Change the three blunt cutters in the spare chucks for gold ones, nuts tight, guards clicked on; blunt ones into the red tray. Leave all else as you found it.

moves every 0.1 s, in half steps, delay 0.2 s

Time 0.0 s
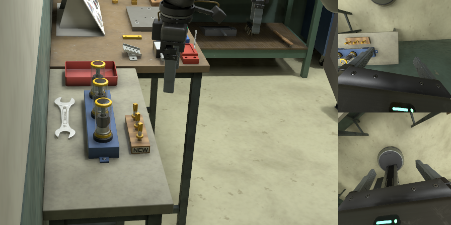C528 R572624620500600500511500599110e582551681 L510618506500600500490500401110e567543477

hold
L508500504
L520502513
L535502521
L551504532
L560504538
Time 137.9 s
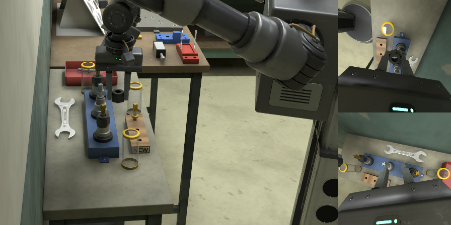C528 R464651591453581466442500581034e510581673 L480654548500600500400500492029e495563492

R499568478
R500564497498500501500
R501546502
R501524502
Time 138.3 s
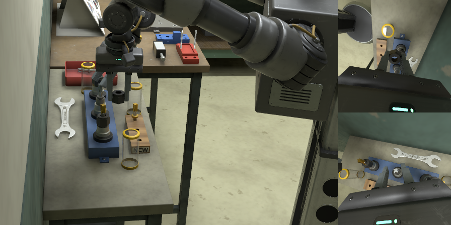C528 R464663583450579464442500581034e506591666 L480653548500600500400500492029e495563492

hold
hold
hold
R500500500500500500466
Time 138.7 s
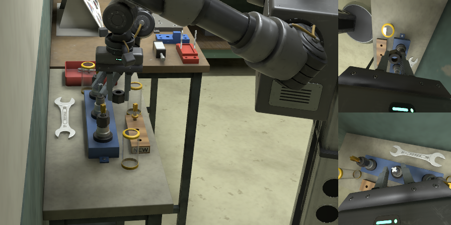C528 R464666583450579464442500581034e506593667 L480653548500600500400500492029e495563492

hold
hold
hold
hold
hold
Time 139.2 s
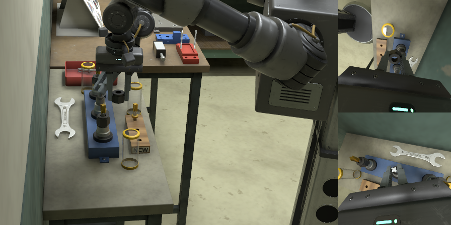C528 R464666583450579464442500581013e506593666 L480653548500600500400500492029e495563492

R501496502
R501480502
R500456500e506462498
R500428500e510442497
R502410503502498499500e517432503
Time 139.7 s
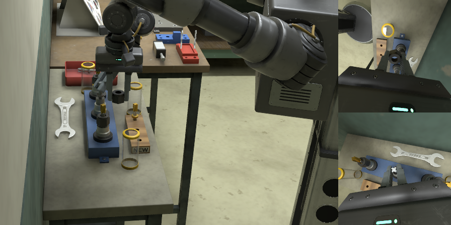C528 R464662583450579464442500581013e506590667 L480653548500600500400500492029e495563492

R500414520504498495500e521434512
R497432540507498490500
R494472572514496482500
R491512596517494475500
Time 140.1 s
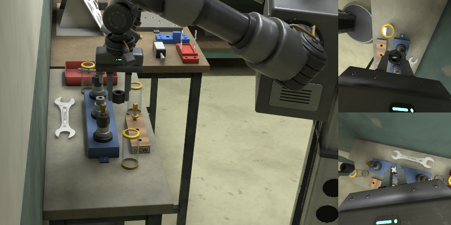C528 R464644588455583466440500580013e510576669 L480653548500600500400500492029e495562492

R491532609520492473500
R492534610523492473500e511496524
R492530610523494473500e510488513 L500500500
R493528608523494473500
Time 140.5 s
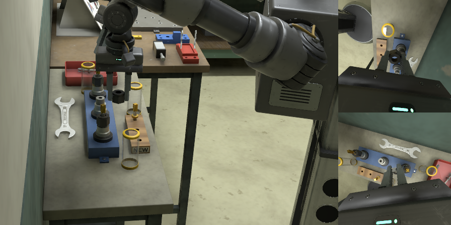C528 R462649609471593476436500577013e513576677 L480653548500600500400500492029e495563492

R492530610524494475500
R492530610524494475500
R492530610524492475500e492490469
R492528610525492474500e488486454
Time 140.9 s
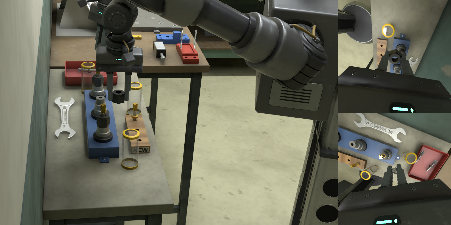C528 R460656632490599490433501574013e513575677 L480654548500600500400500492029e495563492

R492528610527494475500e480504445
R492532600526494478500e474522442
R494552572518494484500
R495566541510496493500
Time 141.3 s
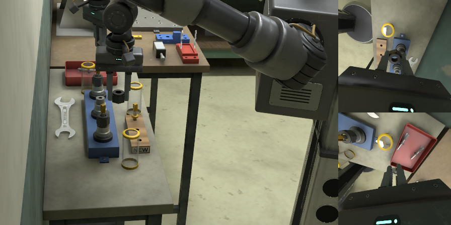C528 R459662655509599508429501571013e510576667 L480654548500600500400500492029e495563492

R499564518
R501548504503500500500
R502526499
hold
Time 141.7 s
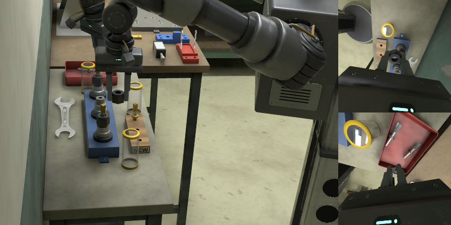C528 R458675660512598512428500569013e507585665 L480654548500600500400500492029e495563492

hold
hold
R500512500500510500500
R499524498500518500500
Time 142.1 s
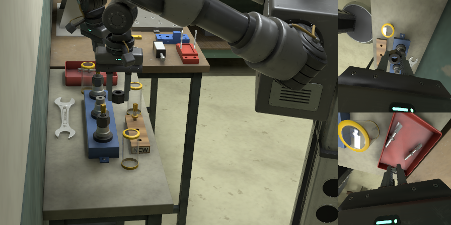C528 R458676660512598513428500569013e507585665 L480654548500600500400500492029e495563492

R499534496500514500500
R500536497
R500532500
R500524500500500500513
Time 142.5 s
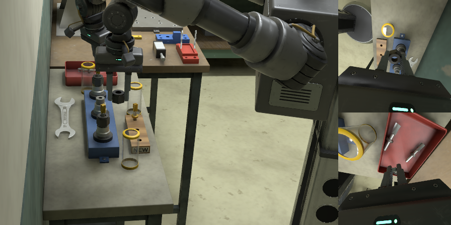C528 R458682660513598512434500576013e505591664 L480654548500600500400500492029e495563492

R500512500
hold
hold
R500496500
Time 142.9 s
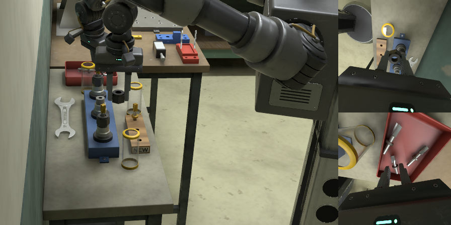C528 R458686660513598512434500576026e505593664 L480654548500600500400500492029e495563492

R500480500
R503460498498500501508
R510440480497500502500
R517434460495498506500e519438523
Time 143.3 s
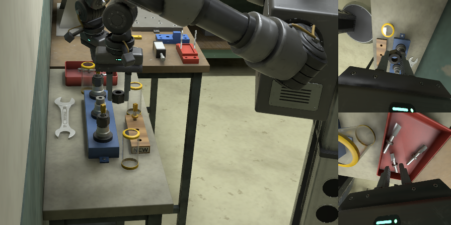C528 R458682659513599511435500576034e506591665 L480654548500600500400500492029e495563492

R530450433491498512500
R541472410488498514500
R542486402485496514500
R542488399485496514500
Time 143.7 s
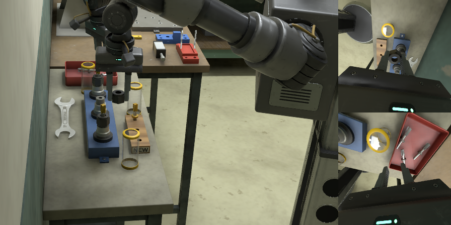C528 R463671646505600506433499575034e510580672 L480653548500600500400500492029e495563492

R544488398485496514500e507492512
R545486397485496514500e503492500
R544486398485496514500e498496491
R544486398484498515500e496500488
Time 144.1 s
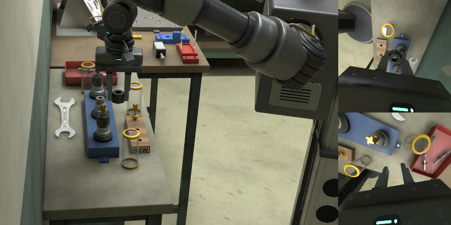C528 R473669625495600496431500573034e511579674 L480654548500600500400500492029e495563492

R544488398484498515500e493498478
R543488401485496514500
R543486401485496514500
R542490402485496514500
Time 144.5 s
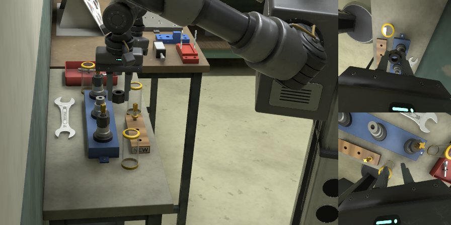C528 R482666603484598485430500571034e510578669 L480654548500600500400500492029e495563492

R535512419488496511500
R526534444490498507500
R513542470
R504538492
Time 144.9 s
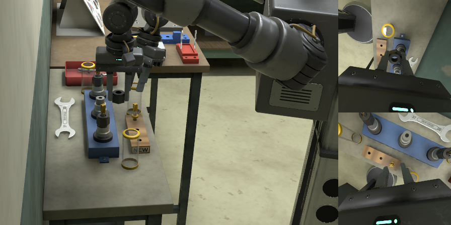C528 R489668586477594476428500570034e507582660 L480653548500600500400500492029e495563492

R500524500
hold
hold
hold
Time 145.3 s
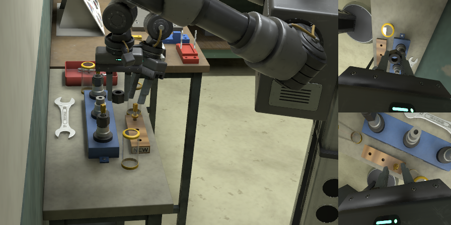C528 R490673585476594475428501570034e505586659 L480654548500600500400500492029e495563492

R498516501
R497532502e495520494
R498540501e495524496
R499532498
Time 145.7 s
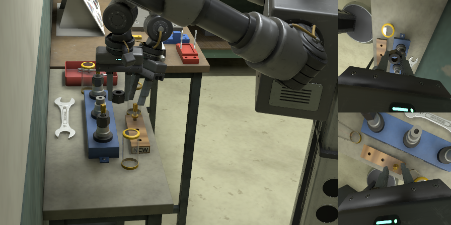C528 R489677585477594475428500570034e505588659 L480653548500600500400500492029e495563492

R500520500
hold
hold
hold
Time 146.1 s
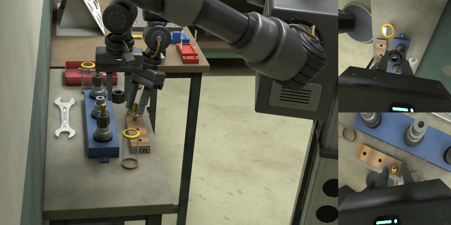C528 R489681585477594475428500570034e504592659 L480653548500600500400500492029e495563492

R500500500501500502466
hold
hold
hold
hold
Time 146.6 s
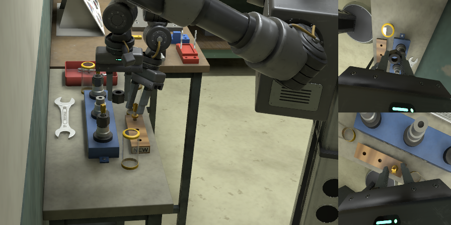C528 R489681585476594476428500570020e504592658 L480654548500600500400500492029e495563492

hold
R500488500
R500468500
R492442499
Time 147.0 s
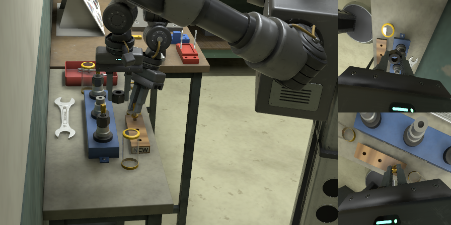C528 R489681585476594476428500570013e504591658 L480654548500600500400500492029e495563492

R476420498
R452416496
R428422494e512450493
R417432492e509460486
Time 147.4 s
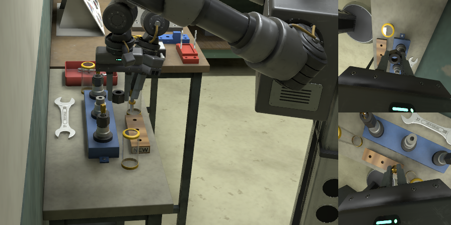C528 R484666585476594476428500570013e507581659 L480653548500600500400500492029e495563492

R420440492e507468480
R436460495e503482480
R459486495e499496486
R479510498
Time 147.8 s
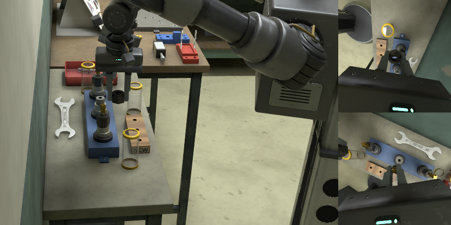C528 R468654583476594476428500570013e508575655 L480654548500600500400500492029e495563492

R491524502
R498522501
R500512500
hold
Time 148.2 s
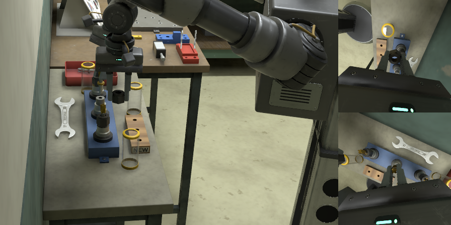C528 R465657583476594476428500570013e507577654 L480654548500600500400500492029e495563492

hold
hold
R500506500
R500514500
R500518500
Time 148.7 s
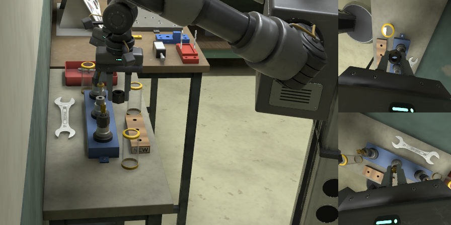C528 R465657583476594476428500570013e507578654 L480653548500600500400500492029e495563492

R500516500
hold
R502502499
hold
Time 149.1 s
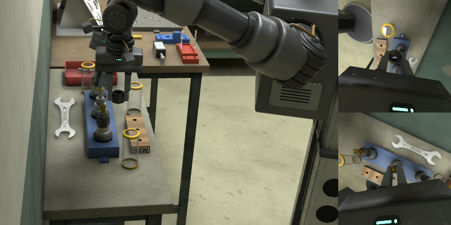C528 R465661583476594476428500570013e506580654 L480654548500600500400500492029e495563492

hold
R500510500
R500520500
R501526502
R501524502500498500521
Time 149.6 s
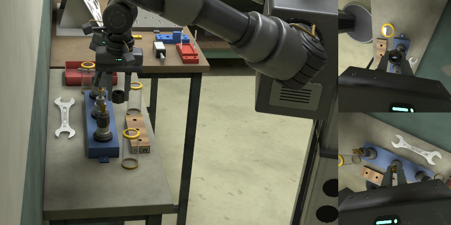C528 R465662583476594476428500570013e506582654 L480653548500600500400500492029e495563492

R500514500
R502504499
hold
R502496499
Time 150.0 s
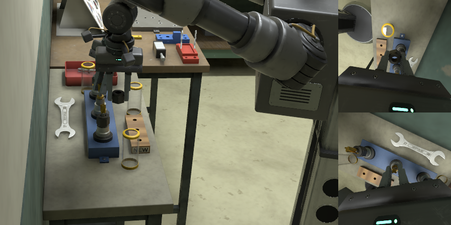C528 R465666583476594476428500569032e505584654 L480654548500600500400500492029e495563492

R500480500
R500460503e509470506
R499434508e516450508
R497420520498502501500 L501498504500498500500
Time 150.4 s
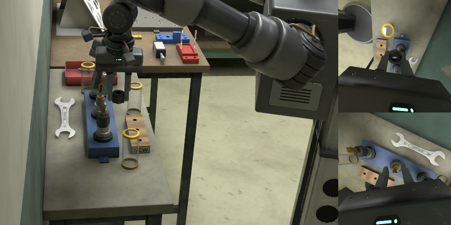C528 R465662583476594476428500569034e506581654 L480654548500600500400500492029e495563492

R492438553498504501500 L494498519500486500500
R483472587498506501500 L484500542498470501500
R478496608497508502500 L472504570498452501500
R476504612497508502500e524506589 L462504593500436500500
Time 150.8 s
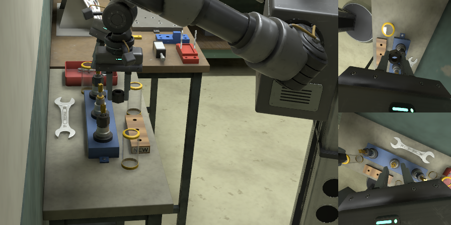C528 R464650590475594476429499570034e510574663 L479653550500600500401500485029e494563496

R479504610497508502500e529502583 L459502603500426500500
R481502606497508502500 L459502600501424502500
R482502603497506502500 L465506588501428502500
R481504606500506503500 L469508573501436502500
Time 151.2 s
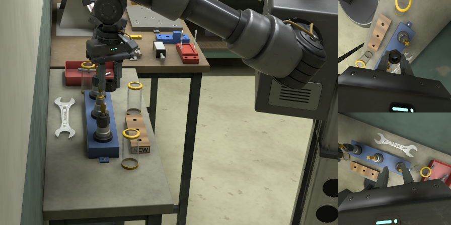C528 R458651616471592474434500575034e516575682 L470654572500600500423500436029e490567517

R480506607500508503500 L479516548501456502500
R480506607497508502500 L487522527501476502500e498516531
R481504599497508502500e534508552 L497516510500490500500
R483502592500508503500
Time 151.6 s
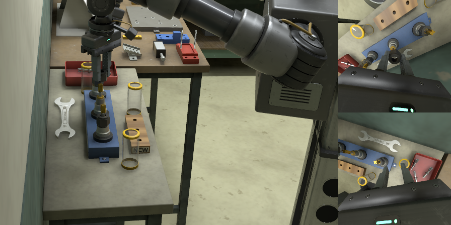C528 R454652636469592475437500578034e523579696 L465657583500600500448500415029e489572529

R486500572
R490502550500504503500
R493502525
R499500508
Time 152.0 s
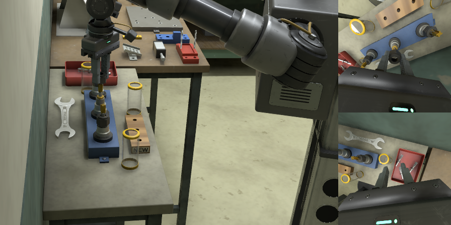C528 R451652654466591475440500580034e528580703 L465658584500600500450500413029e489572529

hold
hold
hold
hold
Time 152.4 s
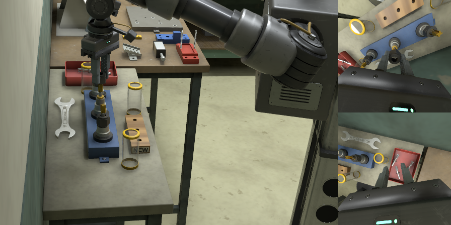C528 R451653656465590475441500581034e528580704 L465658584500600500450500413029e489572529

L500514500
L500530500
L500542500
L500544500
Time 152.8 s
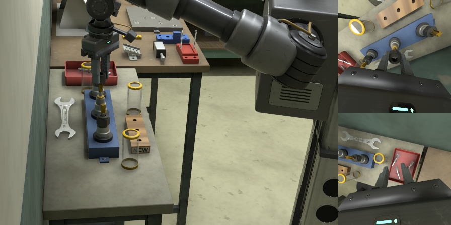C528 R451653656465590475441500581034e528580704 L465660584500600500450500413029e488574529

L500540500
L500532500
L497518500501500502500
L496508498
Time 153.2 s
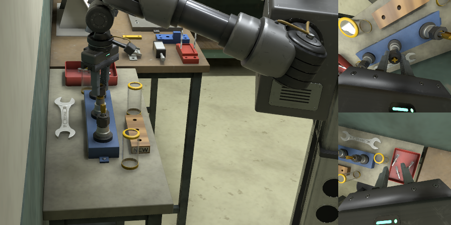C528 R451653656465590475441500581034e528580704 L465669584500600500450500413029e486580530

L500500497
L505500496
L503500500
L499502506
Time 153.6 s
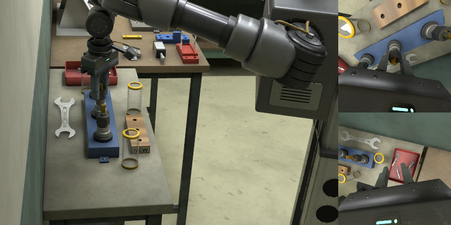C528 R451653656465590475441500581034e528580704 L465671584500600500450500413029e486581529

L497500502
L498500494
L499500496
L500502500
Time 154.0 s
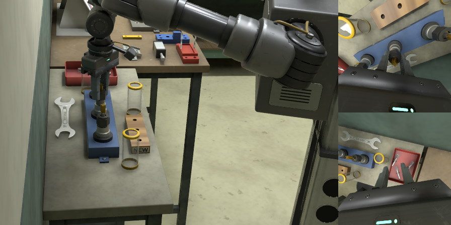C528 R451653656465590475441500581034e528580704 L465671584500600500450500413029e486581529

L500508500
L500510500
L500508500
hold
